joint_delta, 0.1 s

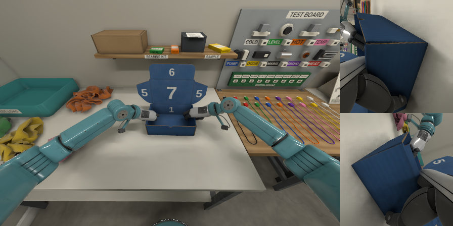R joints 61 34 -52 81 86 -50 -70, 618 -119 821, 43 16 -89, 4 98 19, 21, tips 14 34 122, 21 69 125, 4 69 125. L joints 60 33 -56 92 56 -48 -59, 627 109 824, 66 6 -75, -1 100 7, 4, tips 15 -39 123, 21 -58 124, 5 -58 124. Torso joints 229. Base. Head 0 44. Camera 182 1 1287, 72 0 -69, 0 -100 0

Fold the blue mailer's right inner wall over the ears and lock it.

R493504512492522500475483t503512496i500487496m500490497 L491501496495494513490496t503476489i499513494m500507497 B500500500 E500500
